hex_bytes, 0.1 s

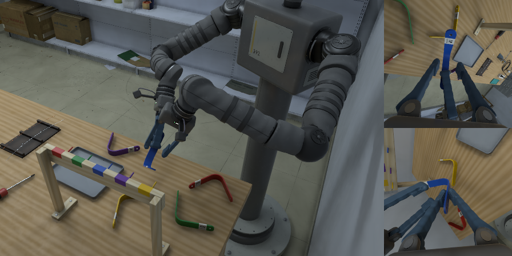R -90 712 817, -14 71 -69, -23 65 72, 3. L -80 678 766, -46 89 7, -88 -46 9, 46. Camera 872, 3 61 79, 100 -4 0

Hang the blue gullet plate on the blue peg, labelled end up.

80D8007F9800800800FF37FF804819800800800A1F
